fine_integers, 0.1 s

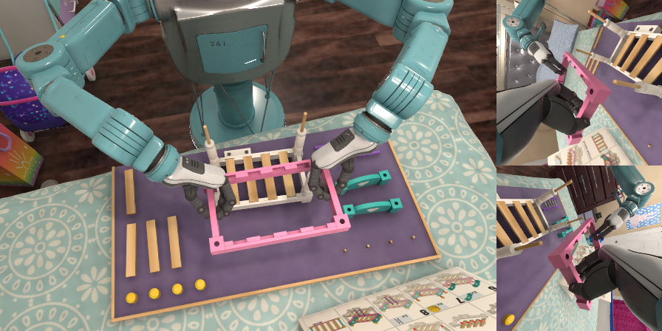R 697 -116 269, 47 0 -88, 1 100 0, 7, tips 15 36 124, 24 58 125, 6 58 125. L 699 117 267, 47 0 -88, 0 100 0, 7, tips 16 -35 124, 24 -57 125, 7 -57 125. Base. Camera 916 -65 876, -45 5 -89, 18 98 -3
69696,-11588,26856,101,26506,11,697,1544,3601,12379,2365,5784,12524,594,5811,12505,69871,11722,26747,72,26496,36,719,1555,-3502,12400,2364,-5719,12539,693,-5723,12519,0,0,0

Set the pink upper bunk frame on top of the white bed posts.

64767,-11476,27708,317,26517,-29,49,1667,5003,11875,2230,4919,12216,574,5050,12179,65244,11838,27611,255,26460,-47,0,1660,-4790,11957,2236,-5091,12312,630,-5033,12220,-2,-2,0
